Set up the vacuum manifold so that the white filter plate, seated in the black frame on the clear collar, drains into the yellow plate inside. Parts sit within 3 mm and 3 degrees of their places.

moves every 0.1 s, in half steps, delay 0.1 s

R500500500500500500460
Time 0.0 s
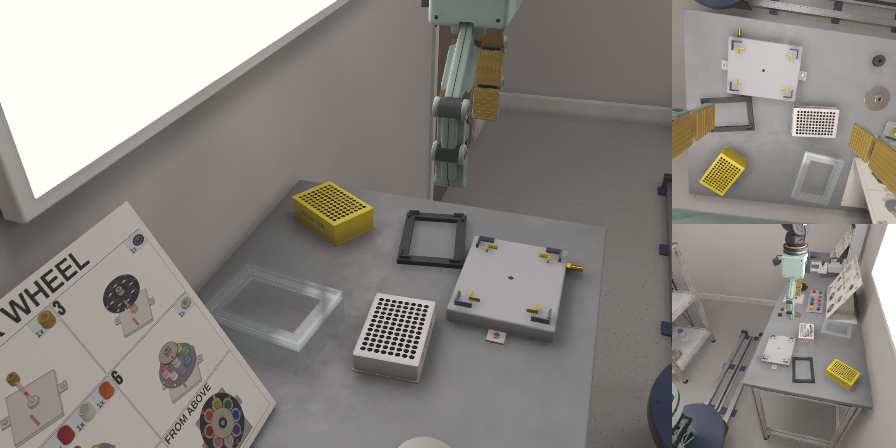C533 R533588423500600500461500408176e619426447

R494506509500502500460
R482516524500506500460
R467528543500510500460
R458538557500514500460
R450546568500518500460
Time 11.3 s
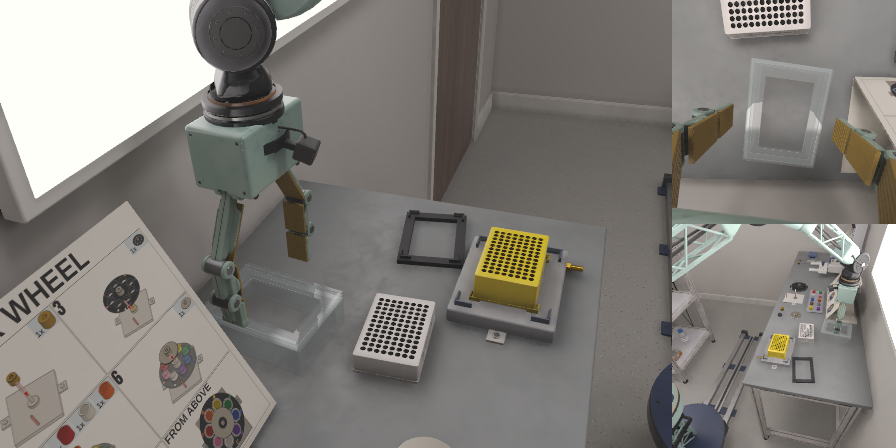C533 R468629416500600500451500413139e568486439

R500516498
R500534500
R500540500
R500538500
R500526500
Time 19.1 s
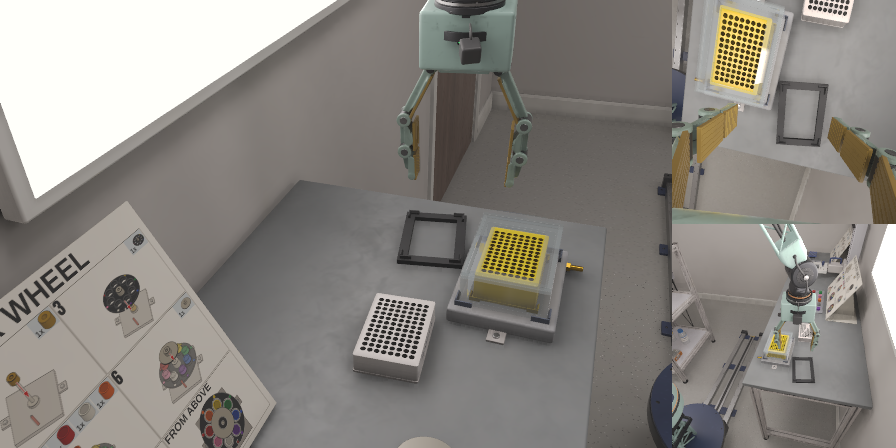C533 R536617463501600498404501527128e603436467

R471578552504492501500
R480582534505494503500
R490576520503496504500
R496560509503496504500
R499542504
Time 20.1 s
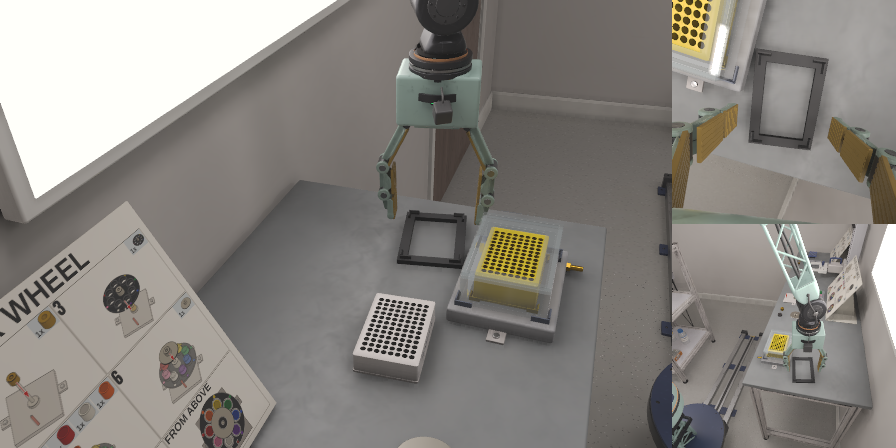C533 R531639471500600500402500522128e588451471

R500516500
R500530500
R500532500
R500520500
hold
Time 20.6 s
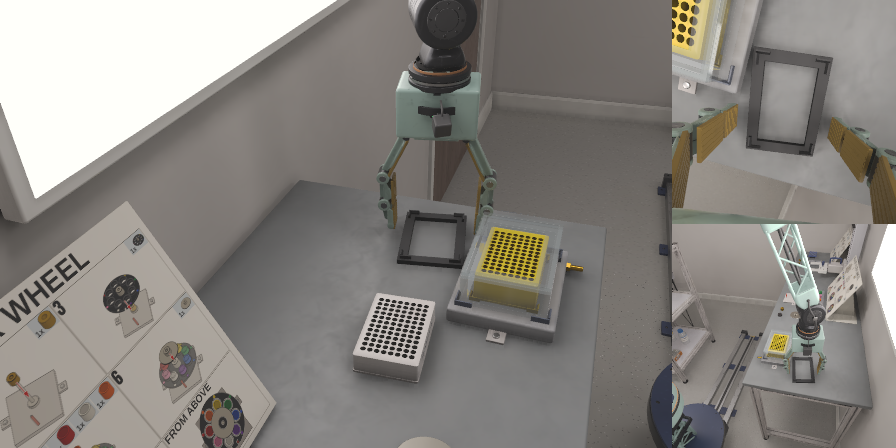C533 R531645471500600500402500522128e584455471

R500504500
hold
hold
R500500500500500500460
R500498500500500500460
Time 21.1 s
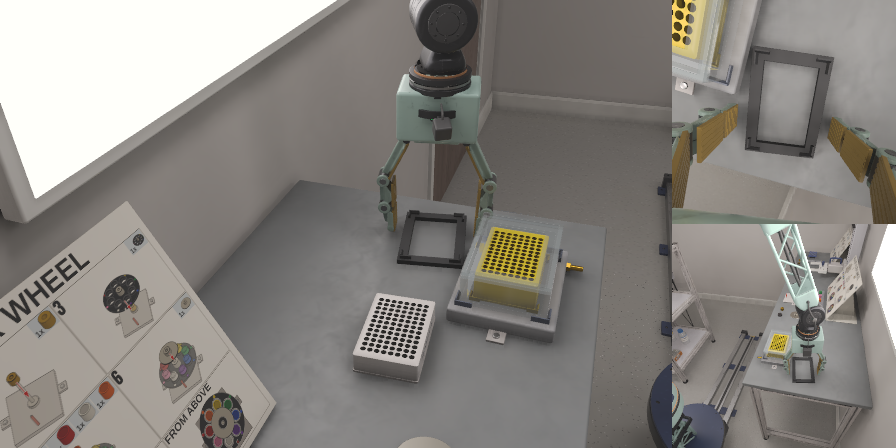C533 R531645471500600500402500522128e584455471

R500500500500500500460
R500500500500500500460
R500500500500500500460
R500500500500500500490
R500498500500500500490
R500488500500500500490
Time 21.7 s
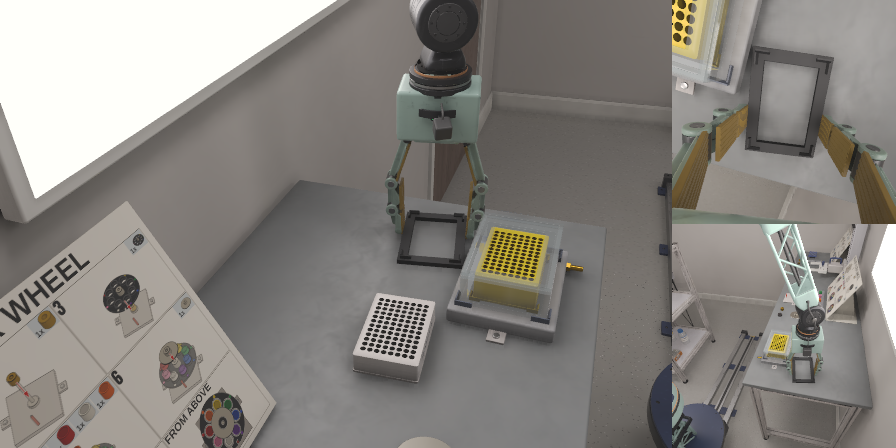C533 R531645471500600500402500522102e584455471

R500472500
R500452500500502500500
R500436500500504500500
R502418498500506498500
R504406497500506498500
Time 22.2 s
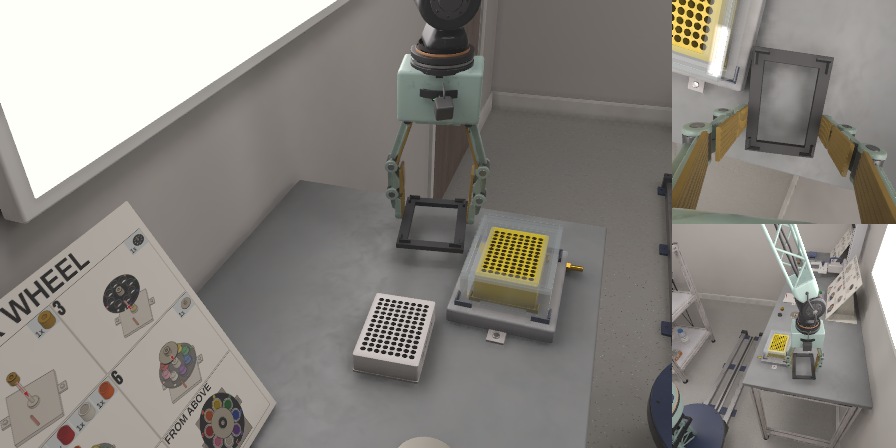C533 R531633471499600500403499524102e593445471

R503402495500506498500
R506404491500506498500
R516414477500506498500
R526430463500506498500
R538470444500506498500
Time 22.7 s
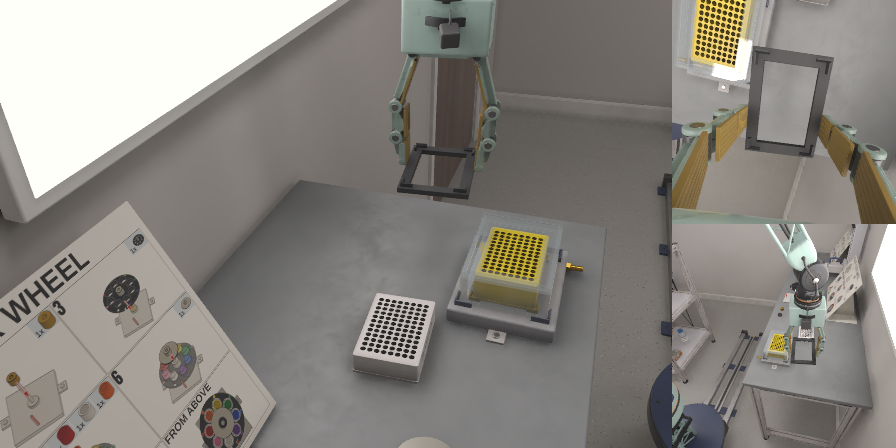C533 R534608467499600500404499529102e610430469

R548508428499506496500
R554528419499506496500
R554526419498506498500
R554524421498506498500
R553528425498506498500
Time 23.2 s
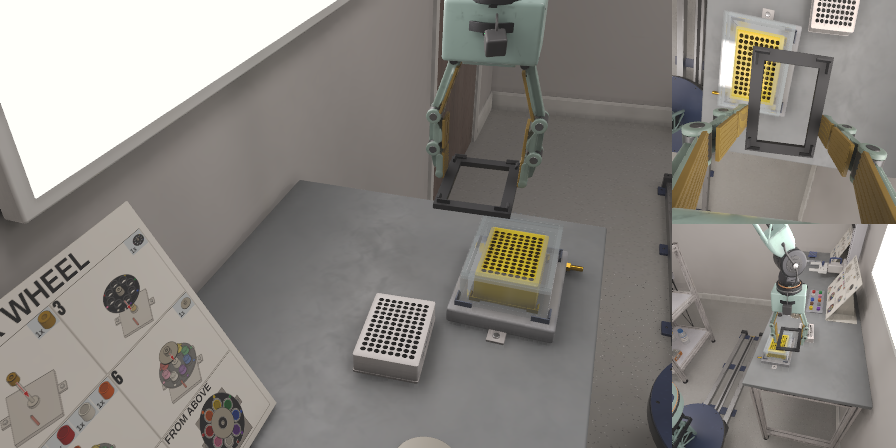C533 R547611447499600501406499535102e614428455

R540538444
R526544465496504499500
R513540483
R505528493
R500514500
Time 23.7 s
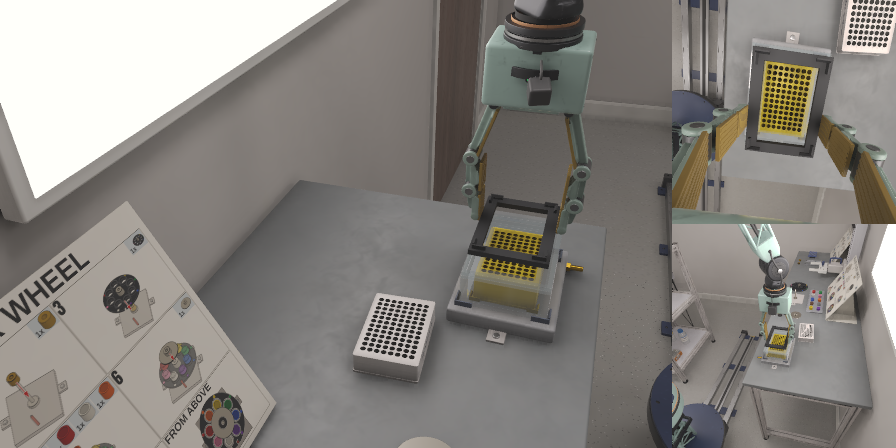C533 R555621436500600501408500538102e610432449

hold
hold
hold
R500510500
R500518500
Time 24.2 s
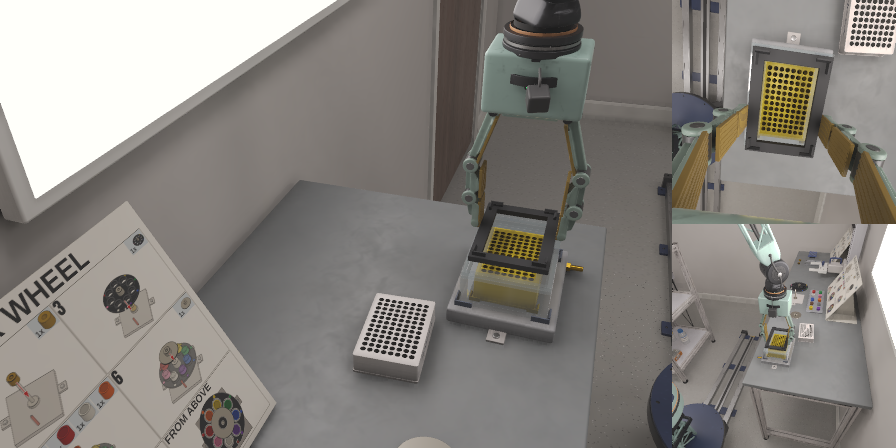C533 R555622436500600500408500538102e609433449

R498518498
R500512500
R500508500
R500508500
hold
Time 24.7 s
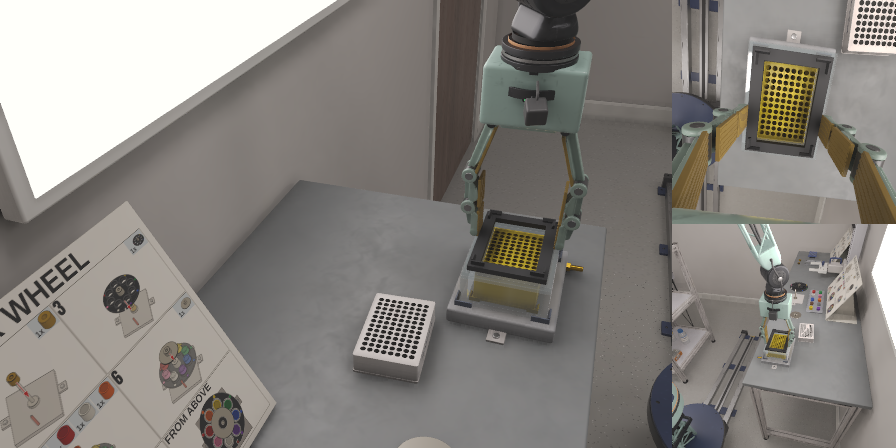C533 R555626436500600500408500538102e606436448

R500502500
hold
hold
R500500500500500500512
hold
hold
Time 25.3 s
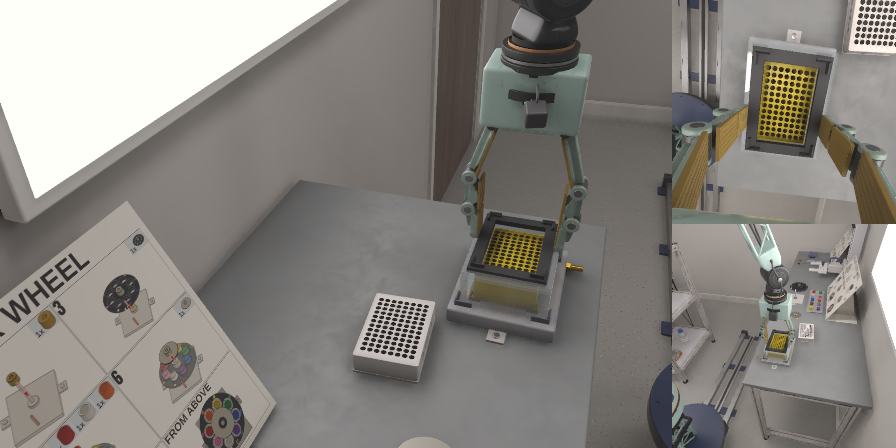C533 R555626436500600500408500538103e606436448

hold
hold
hold
R500498500
R498482498
R491466494500498500500
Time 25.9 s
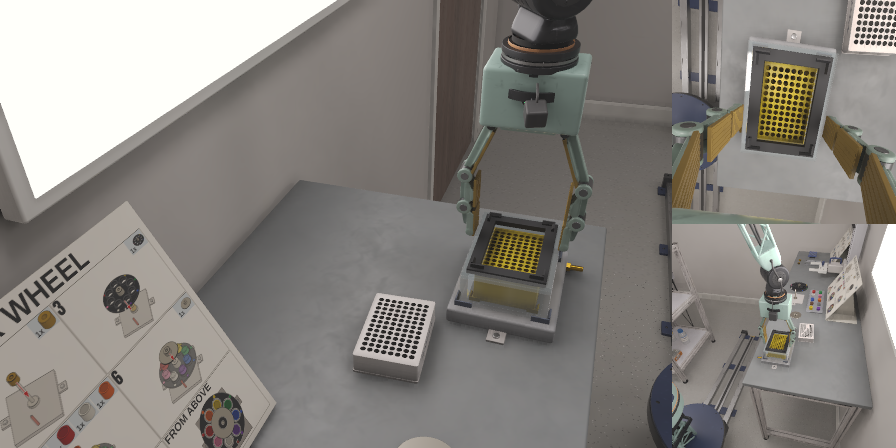C533 R555625436500600500408500538115e607435448

R468460480
R442468462500498500500
R426480451500496498500
R419488446500496500500
R414496445500496500500
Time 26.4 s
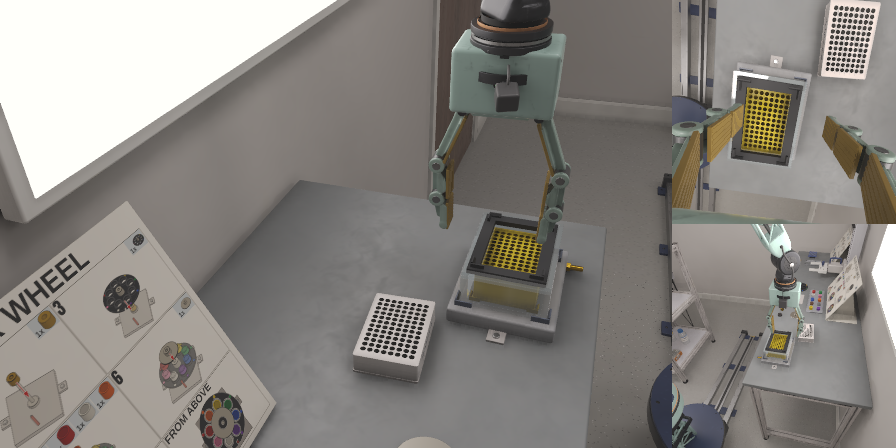C533 R539617426501600500407501536115e606437444

R414502445500496502500
R413510447498496502500
R417520446499496504500
R421536450499496504500
R432552454497496505500
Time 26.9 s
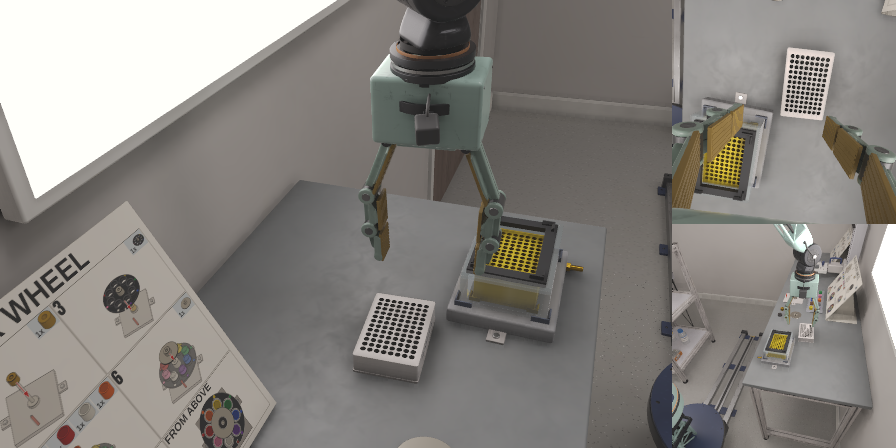C533 R517621412502600501405502532115e593451435

R451562468497496505500
R472560481
R486546492
R495532497
R500516500
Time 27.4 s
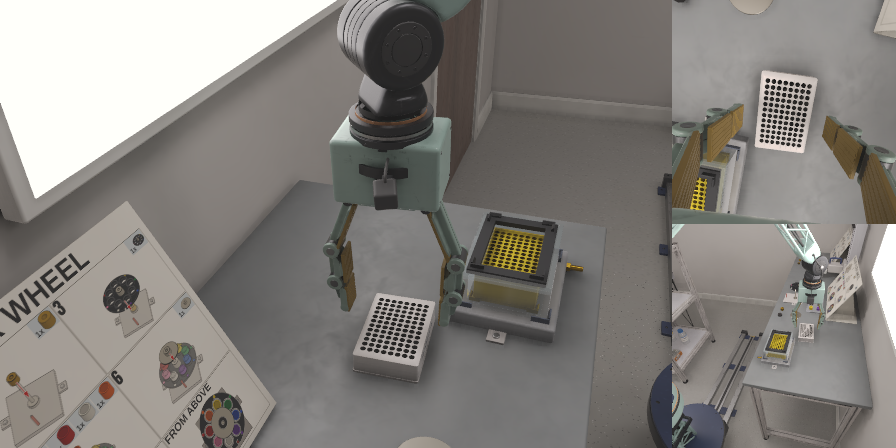C533 R509634407502600500405501531115e585463431

hold
hold
hold
R500514500
R500528500
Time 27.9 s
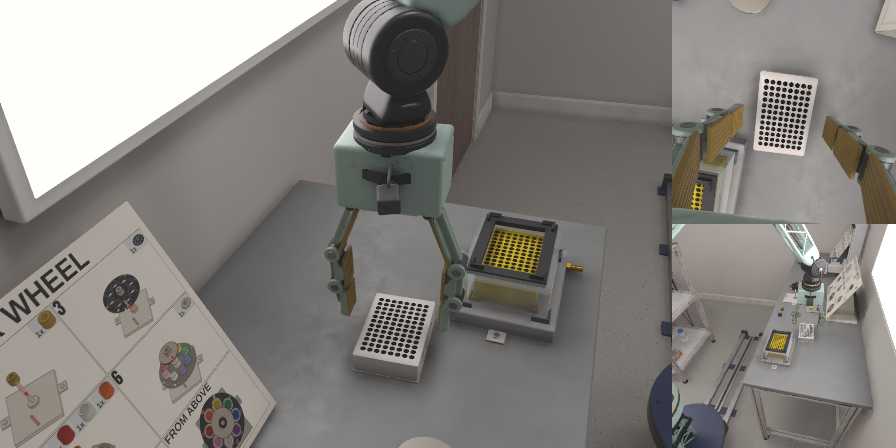C533 R509635407500600500405500531115e584463431

R500534500
R500528500
R502520500
R500514500
hold
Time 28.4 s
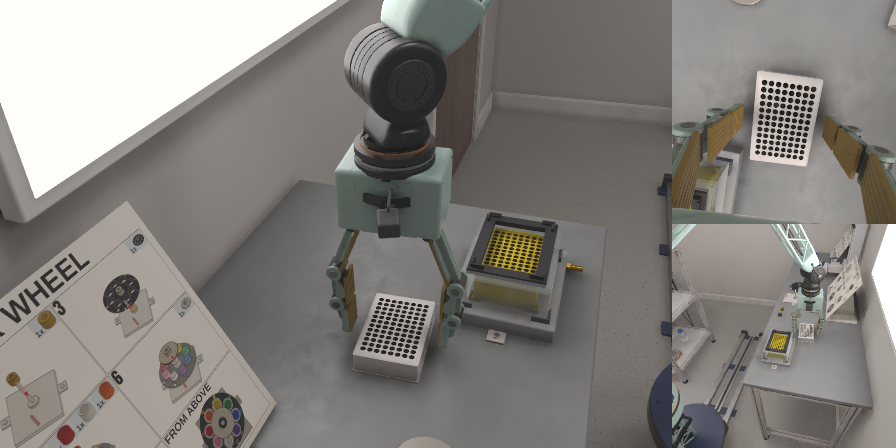C533 R510642407500600500405500531115e582467430

hold
R500500500
hold
R500500500500500500460
R500500500500500500460
R500500500500500500460
hold
R500500500500500500460
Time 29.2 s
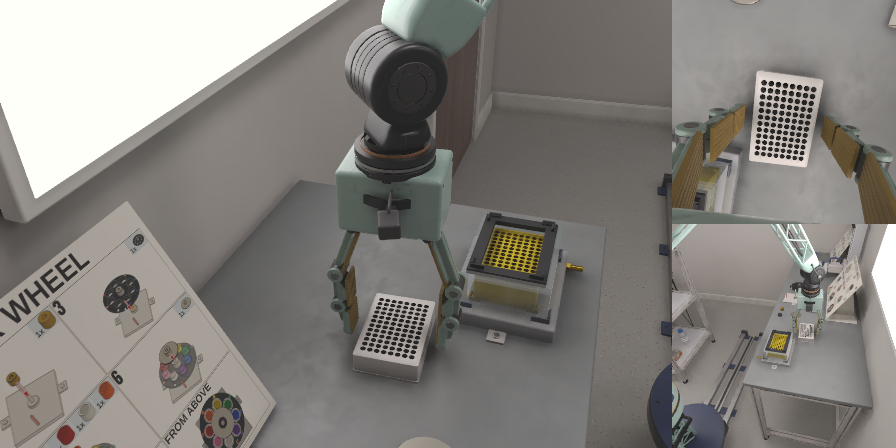C533 R509642407500600500405500531097e582467430

R500500500500500500460
R500500500500500500490
R500500500500500500490
R500498500500500500490
R500488500
R500472500
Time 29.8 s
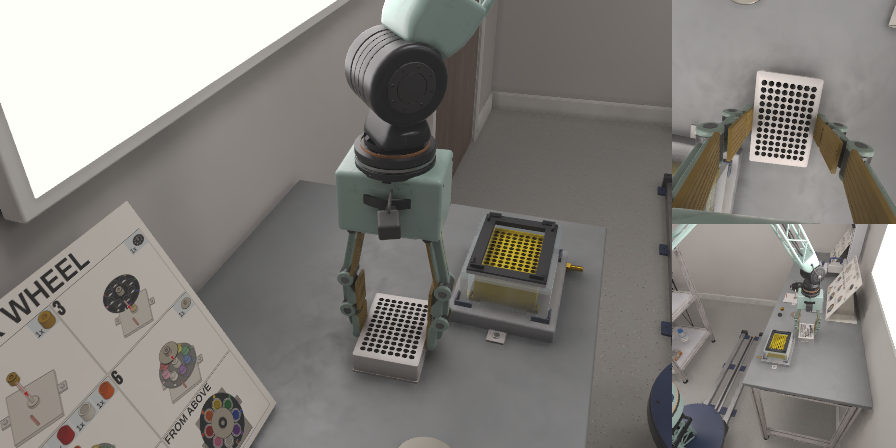C533 R509642407500600500405500531084e582467431

R502450500
R504434501500502500500
R507416505
R514406508502504498500
R527406515
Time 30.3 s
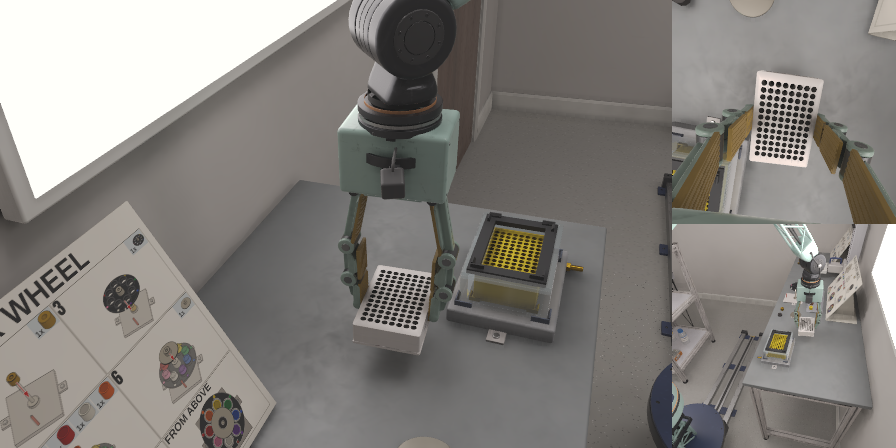C533 R511625407499600500405499532084e591454434

R541418523502504498500
R562452537
R580486546499504496500
R587508551
R589512553501504496500
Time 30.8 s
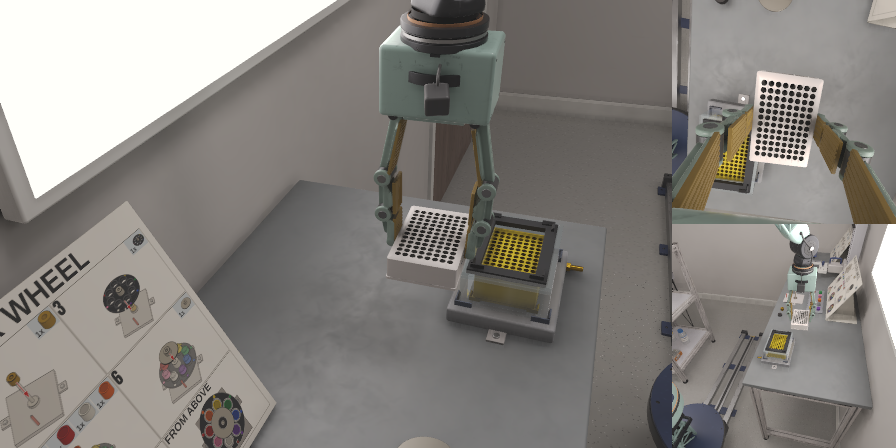C533 R526612416498600499406499535084e605438441

R589512551
R586512549503504495500
R575512543
R560512536501502496500
R539512525
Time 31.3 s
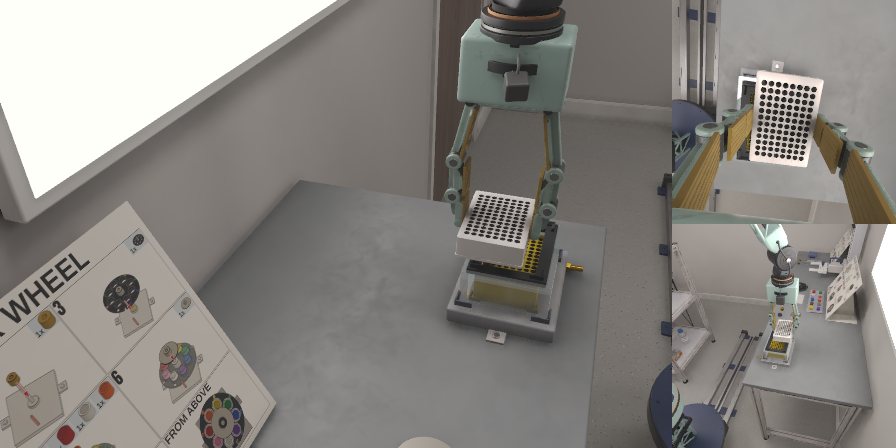C533 R549615429499600499407499538084e612431446

R523510514
R511506506502500498500
hold
R500500500
hold
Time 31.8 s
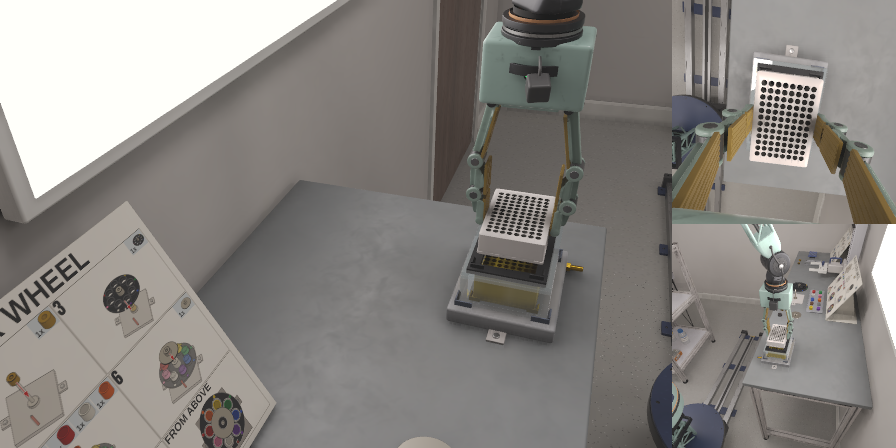C533 R553617432500600500408500538084e612431447

R500502498
R500510498
R498520500
R498520500
R500514500
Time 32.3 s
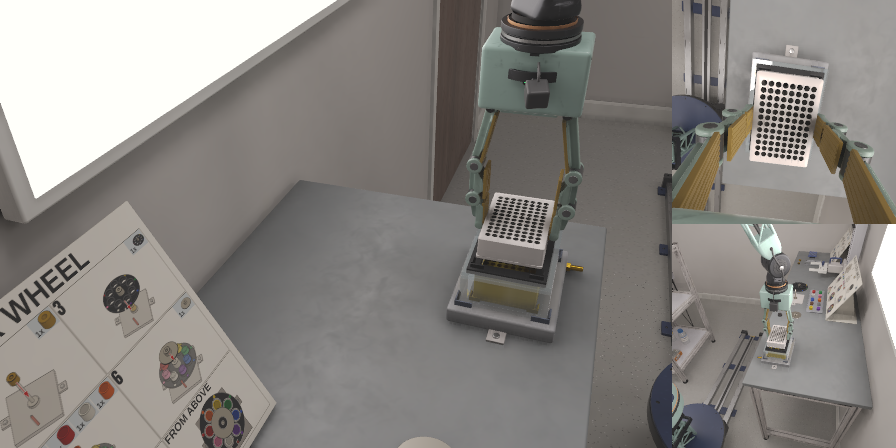C533 R553620432500600500408500538084e610433446

R502510500
R500510500
hold
hold
hold
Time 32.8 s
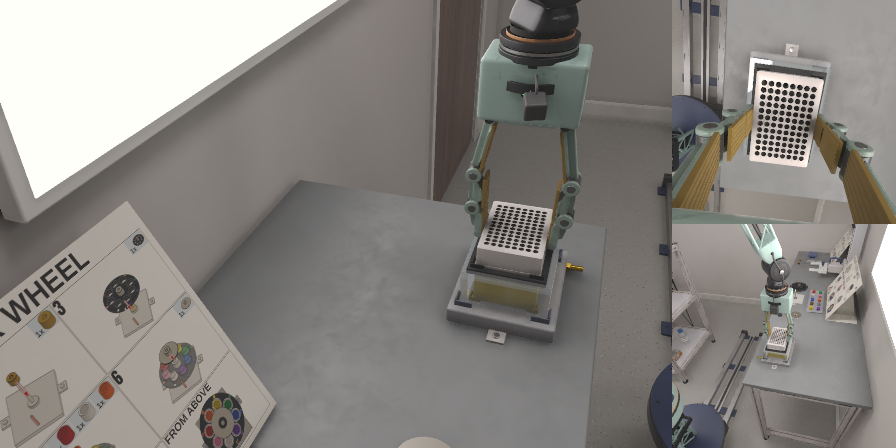C533 R553622432500600500408500538084e608434446

R500502500500500500536
hold
hold
hold
hold
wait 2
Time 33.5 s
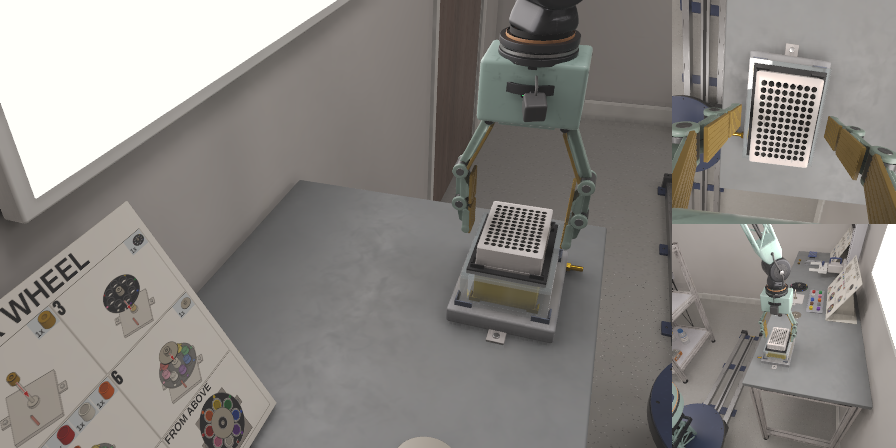C533 R553622432500600500408500538120e608434446

hold
R500486500
R500464500
R502440500
R500422500
R498416500
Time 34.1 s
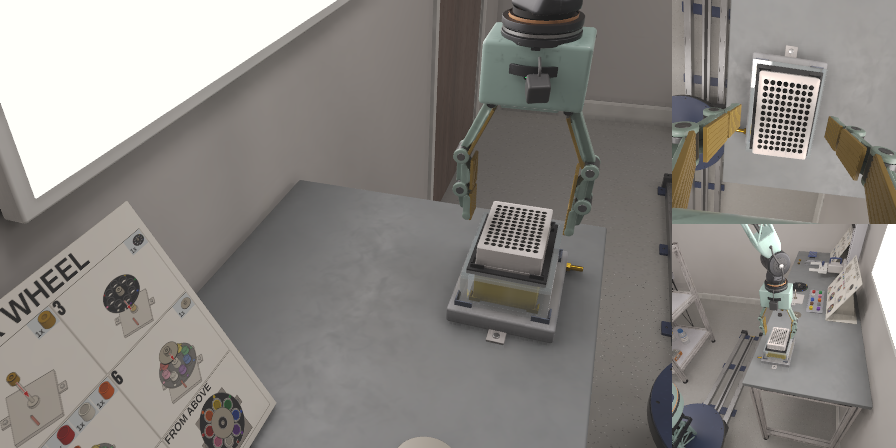C533 R553610432500600500408500538120e617427448

R500418500
R500436500
R500456500
R498476500
R500490500
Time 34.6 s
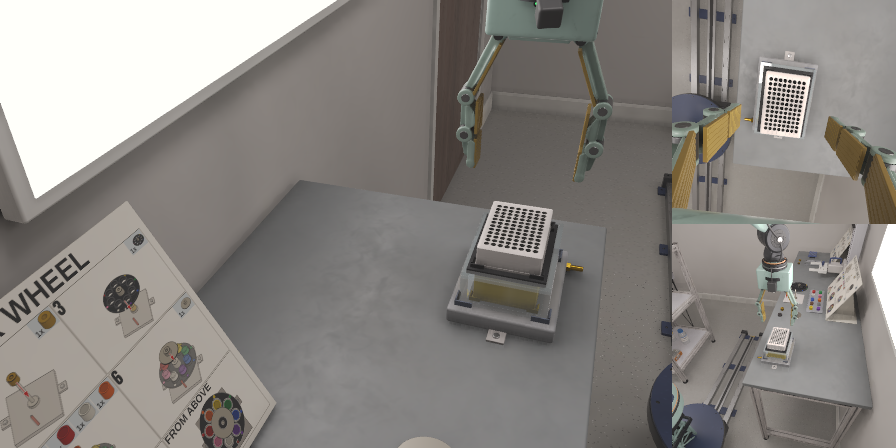C533 R553595432499600500408500538120e627420451

hold
hold
hold
hold
hold
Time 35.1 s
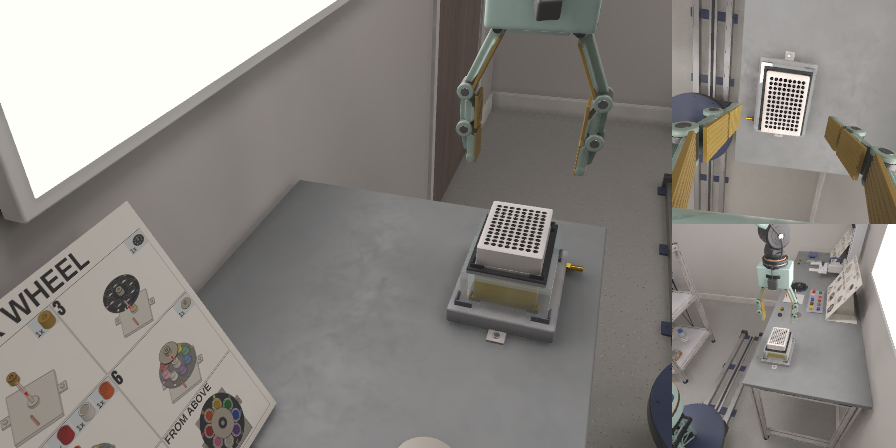C533 R553594432500600500408500538120e627420451

hold
hold
hold
hold
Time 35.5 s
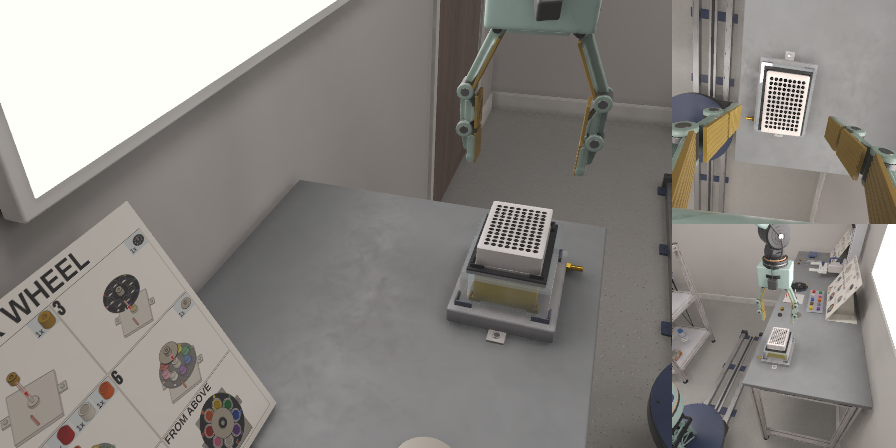C533 R553595432500600500408500538120e627420451

hold
hold
hold
hold
hold
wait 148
done
